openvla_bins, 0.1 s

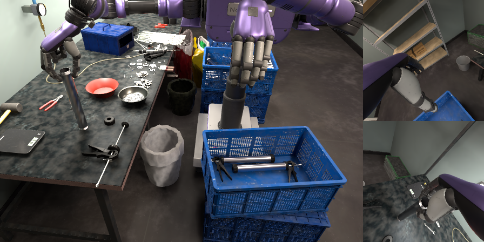R -542 -219 1190, 0 79 61, -92 24 -31, 40, tips 27 49 217, 41 116 219, 10 115 219, -17 71 100, -38 72 91. L 206 -193 952, -4 79 61, 11 -60 79, 154, tips 27 8 218, 37 -171 220, 7 -173 219, -22 -173 213, -49 -173 184. Camera 1635, 0 -79 -62

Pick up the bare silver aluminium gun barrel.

129 119 121 128 128 128 39 128 128 128 128 128 128 128 128 128 128 128 128 128 128 128 131 126 135 129 119 137 204 128 125 128 128 133 128 128 132 128 128 132 128 129 133 130
